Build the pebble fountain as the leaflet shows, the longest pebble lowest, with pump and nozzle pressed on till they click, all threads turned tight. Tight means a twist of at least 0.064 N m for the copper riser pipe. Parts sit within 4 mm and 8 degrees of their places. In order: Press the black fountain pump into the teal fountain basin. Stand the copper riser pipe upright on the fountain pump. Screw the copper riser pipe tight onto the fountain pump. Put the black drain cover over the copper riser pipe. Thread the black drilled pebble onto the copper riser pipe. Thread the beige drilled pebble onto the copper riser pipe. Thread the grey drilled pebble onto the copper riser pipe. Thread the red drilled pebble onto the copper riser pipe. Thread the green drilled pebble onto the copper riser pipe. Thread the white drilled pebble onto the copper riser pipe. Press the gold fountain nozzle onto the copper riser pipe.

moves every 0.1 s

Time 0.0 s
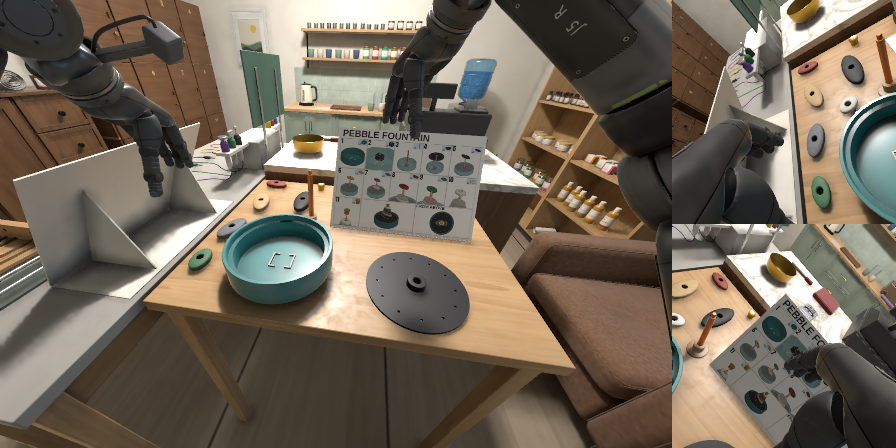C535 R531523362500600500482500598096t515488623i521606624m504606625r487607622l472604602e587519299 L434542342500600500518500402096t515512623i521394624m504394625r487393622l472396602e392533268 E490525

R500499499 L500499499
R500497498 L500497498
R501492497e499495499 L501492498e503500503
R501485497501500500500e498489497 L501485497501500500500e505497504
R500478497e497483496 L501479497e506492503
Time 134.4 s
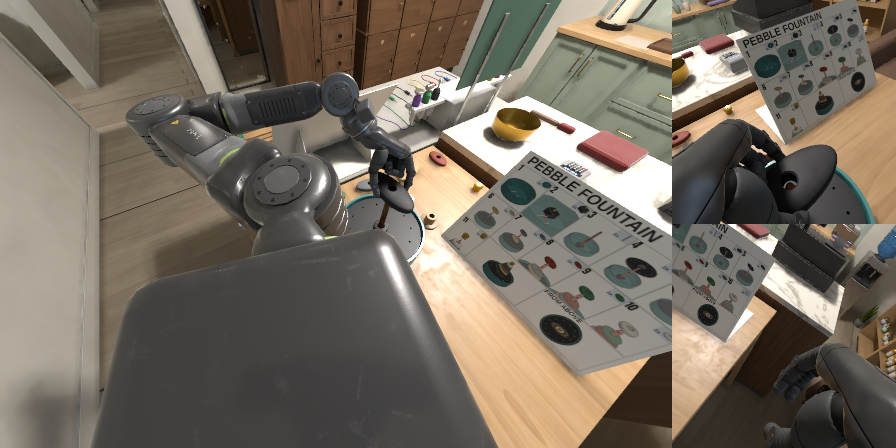C556 R609579186492599512582500557031t515524624i524569625m506570625r490540566l478540560e550552105 L533600339509589454403498477035t516487624i516419625m506455563r490458556l478459551e429564341 E575556

L501519501e497504497
L501528500e499505498
L501538500e500504499
L501544500e502504501
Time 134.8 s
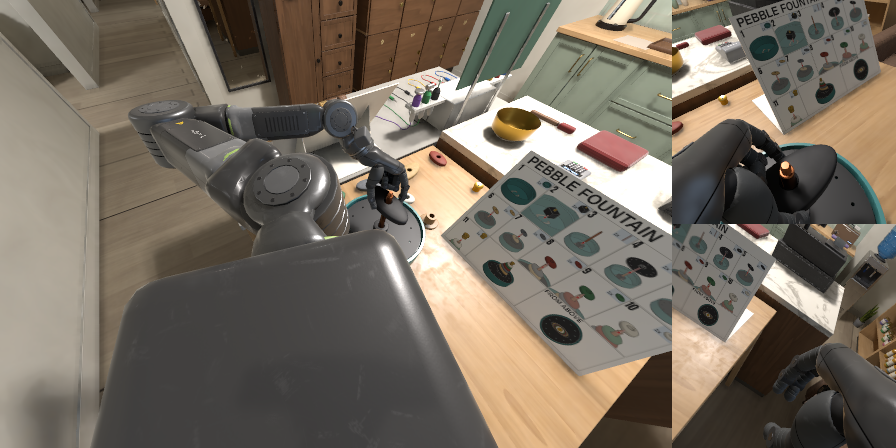C556 R609579186492599512582500557031t515524624i524569625m506570625r490540566l478540560e550552105 L533610339509589454403498477035t516487624i516419625m506455563r490458556l478459551e429565341 E575556

L501545500e504504503
L501540500e503505503
L501533500
L501523500
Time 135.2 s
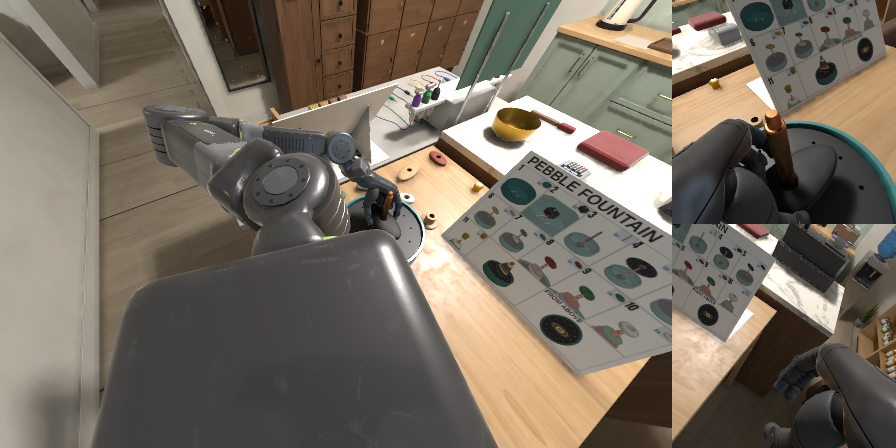C556 R609579186492599512582500557031t515524624i524569625m506570625r490540566l478540560e550552105 L533629339509588454403498477035t516487624i516419625m506455563r490458556l478459551e431567342 E575556

L501514500
L501505500
hold
hold
Lt501489499i501512499
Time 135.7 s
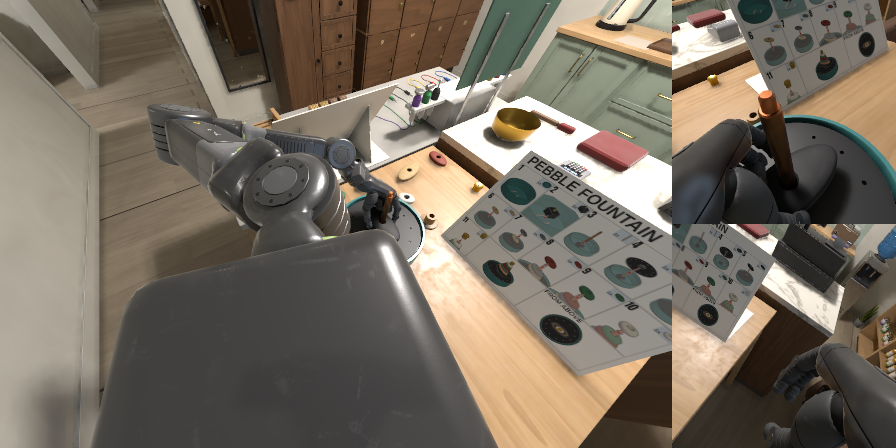C556 R609579186492599512582500557031t515524624i524569625m506570625r490540566l478540560e550552105 L533631339509589455403498477035t516487624i516419625m506455563r490458556l478459551e432567343 E575556

Lt500501500i500501500
Li500499500
L501498501t500501500i500498500
L500490503t500501500i500498500
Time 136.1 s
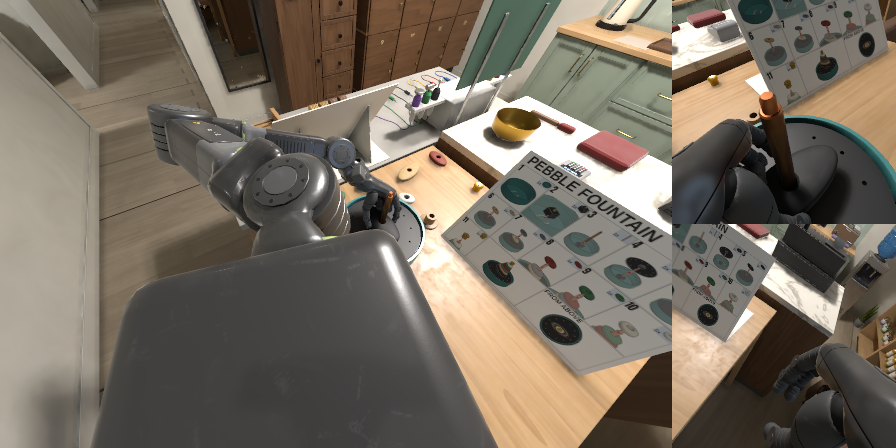C556 R609579186492599512582500557031t515524624i524569625m506570625r490540566l478540560e550552105 L533631340509589455403498477039t516490624i516417625m506455563r490458556l478459551e432567343 E575556

L500482506t500502500i500498500
L502475512500496500500t500509500i500492500m500501504r500500503l500500502
L505471520499491500500t500510500i500491500m500501506r500501504l500501503e496498496
L511469531500482500500t499507500m500500507r500502507l501502506e497497498
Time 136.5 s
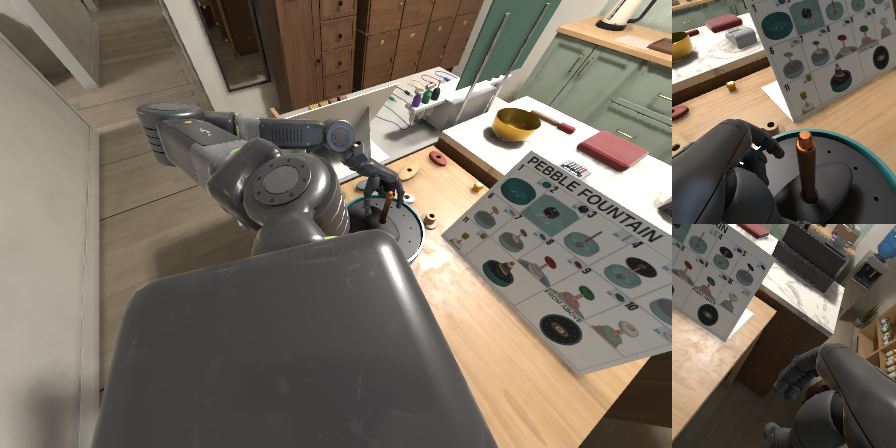C556 R609579187492599512582500557031t515524624i524569625m506570625r490540566l478540560e550552105 L534620346513588455405498469051t516498624i516409625m506456567r490458559l478459553e430566342 E575556

L516470539500473500500m500500506e501495502
L521476544500469500500m500500505r500500504l500500503
L524482546500468499500m500501504r500500502l500500502
L526491547500468500500i499500500r500500502l500500502e518498519
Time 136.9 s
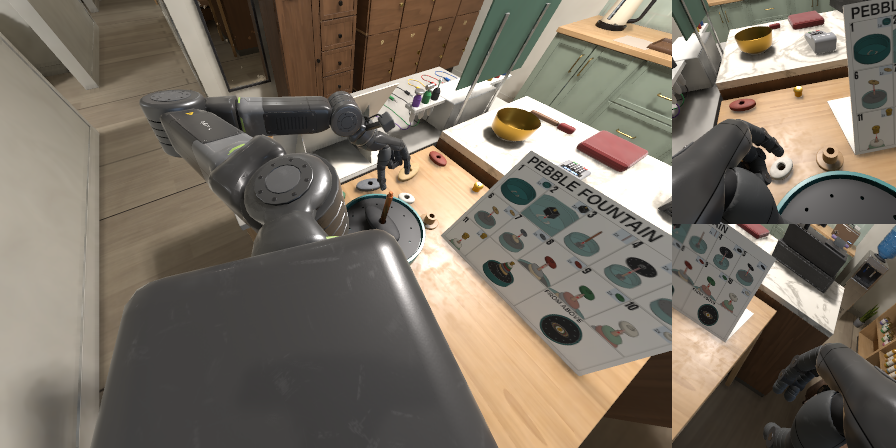C556 R609579187492599512582500557031t515524624i524569625m506570625r490540566l478540560e550552105 L541612362529588463423498436053t515500624i516407625m506456573r490459564l478460558e433563345 E575556

L527498547500468500500m500500501e522505521
L528505547501468500500r500500502e528507524
L527512546501467500500
L527519544501467500500
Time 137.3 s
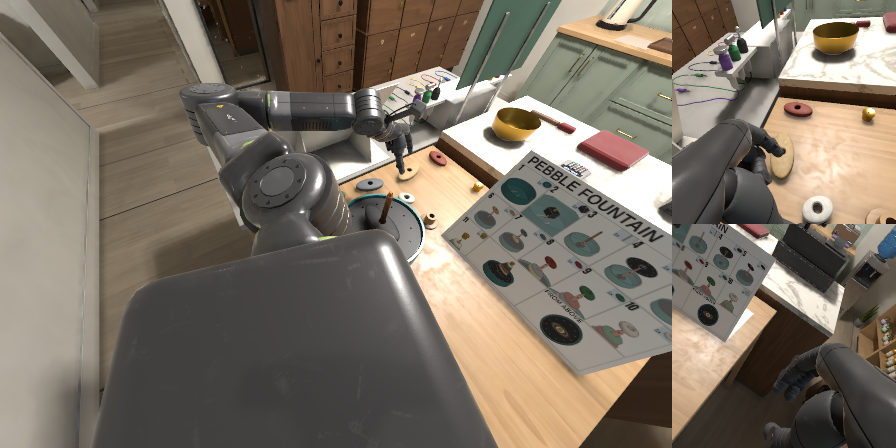C556 R609579186492599512582500557031t515524624i524569625m506570625r490540566l478540560e550552105 L552613381542588479458498409053t515500624i515407625m506456574r490459566l478460559e444564355 E575556

L526524543501467500500
L525528540502467500500e555481530
L524532538502467501500e565475529
L522537535502468501500e574477524
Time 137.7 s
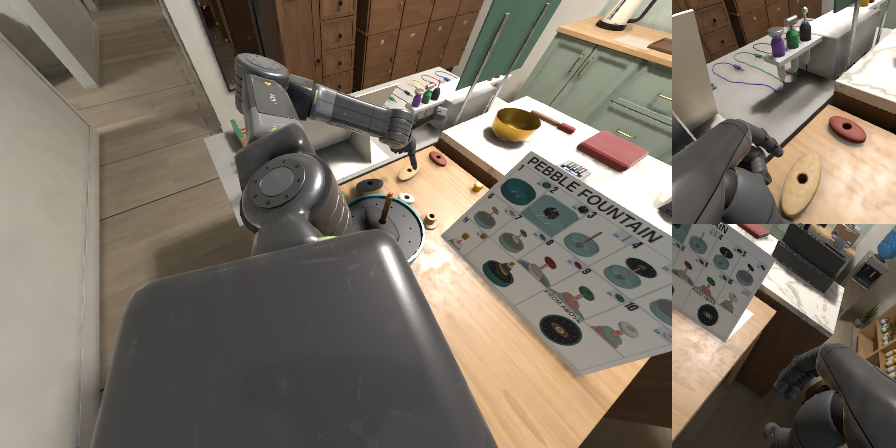C556 R609579186492599512582500557031t515524624i524569625m506570625r490540566l478540560e549552105 L563626401547588503509499400053t515500624i515407625m506456574r490459566l478460559e465558367 E575556

Re499501500 L520540530501469501500e574490516
L515536521501474500500
L510532511500480500500
L504516506501489500500
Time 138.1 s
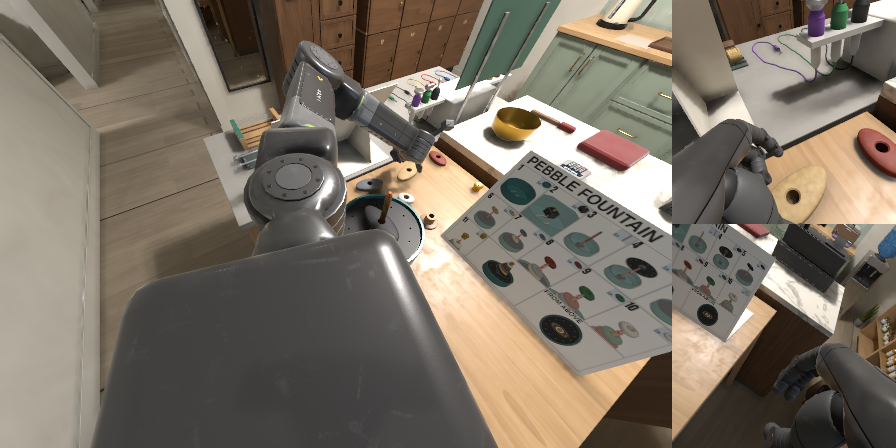C556 R609579186492599512582500557031t515524624i524569625m506570625r490540566l478540560e549552104 L568640409544588519540499409053t515500624i515407625m506456574r490459566l478460559e490556371 E575556

L500505501
hold
L500499499500500501500
hold
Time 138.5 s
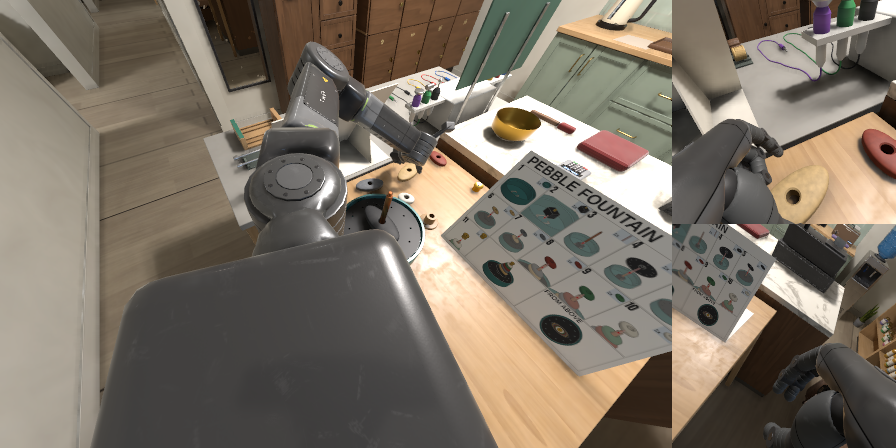C556 R609579186492599512582500557031t515524624i524569625m506570625r490540566l478540560e549552105 L569640409543588520542500409053t515500624i515407625m506456574r490459566l478460559e493557371 E575556

hold
L500507500
L500515500e504509499
L500519500
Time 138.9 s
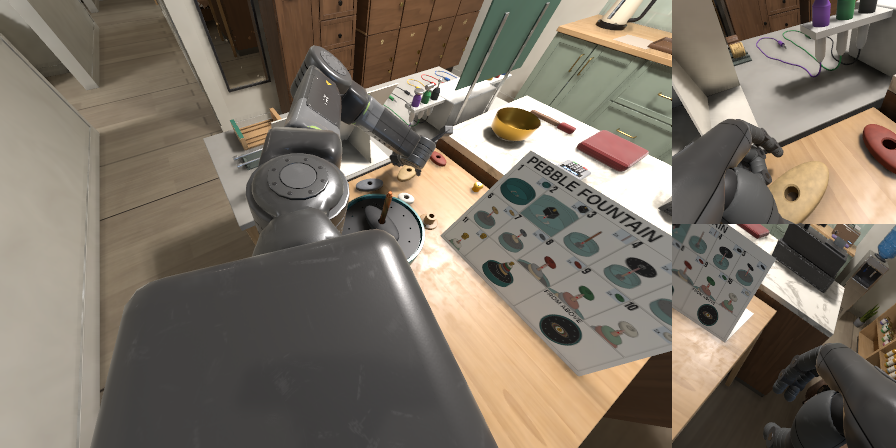C556 R609579186492599512582500557031t515524624i524569625m506570625r490540566l478540560e549552105 L568644410543588520542500409053t515500624i515407625m506456574r490459566l478460559e494558371 E575556

L500519499
L501516499
L500514500
L500508500
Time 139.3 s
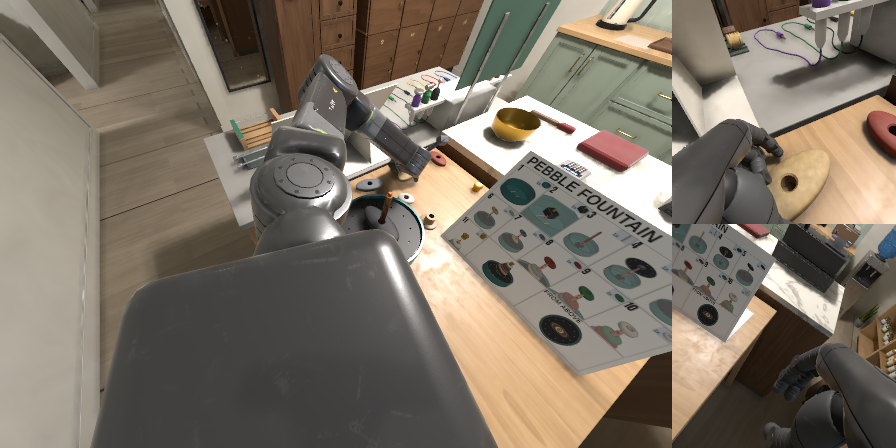C556 R609579186492599512582500557031t515524624i524569625m506570625r490540566l478540560e549552104 L568650410543588520542500409053t515500624i515407625m506456574r490459566l478460559e497561371 E575556

hold
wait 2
Lt500495500i500505500
L500498499
Li500505500
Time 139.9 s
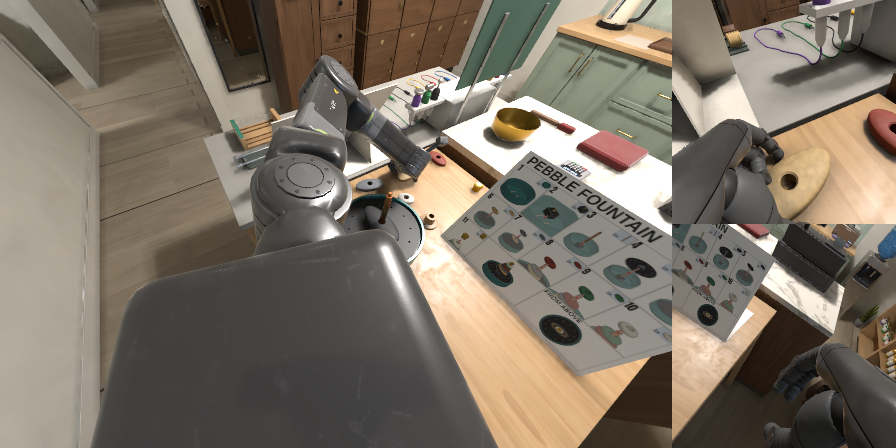C556 R609579186492599512582500557031t515524624i524569625m506570625r490540566l478540560e549552105 L568651409543588520542500409048t515496624i515411625m506456574r490459566l478460559e497562371 E575556

Lt500496500i500505500
Lt500496500i500505500
Lt500496500i500505500
Lt500496500i500505500
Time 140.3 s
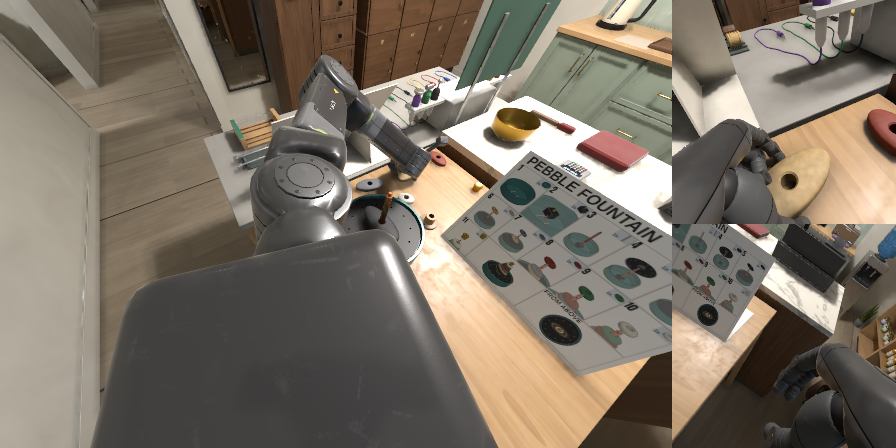C556 R609579186492599512582500557031t515524624i524569625m506570625r490540566l478540560e549552105 L568651409543588520542500409040t515492624i515417625m506456574r490459566l478460559e497562371 E575556

Lt500496500i500505500
Lt500496500i501500500
Lt500496500i500499500
Lt500501500i500501500
Lt501493499i501510499m500500499r500500499
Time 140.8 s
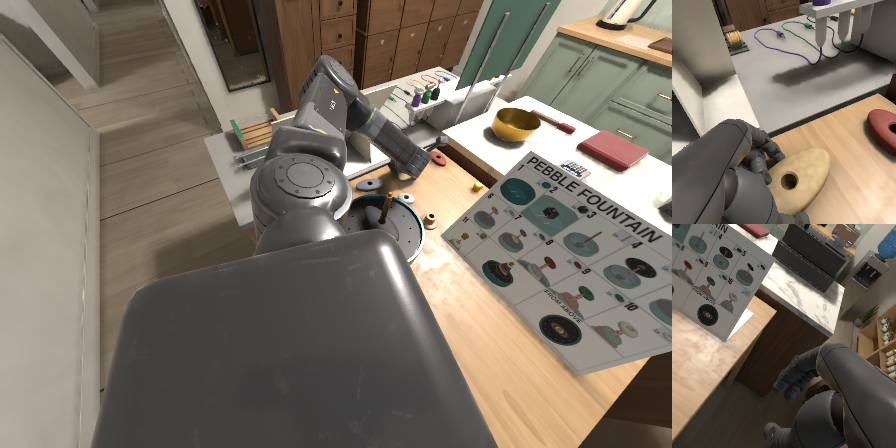C556 R609579186492599512582500557031t515524624i524569625m506570625r490540566l478540560e549552105 L568651409543588520542500409036t515488624i515418625m506456574r490459566l478460559e497562371 E575556

Lt501485498i502518498m500500497r500500497l501500498
Lt501479497i502523496
L500493499m500500497r500500497l501499497
L500483498t501477497i502523496m500500497r500500497
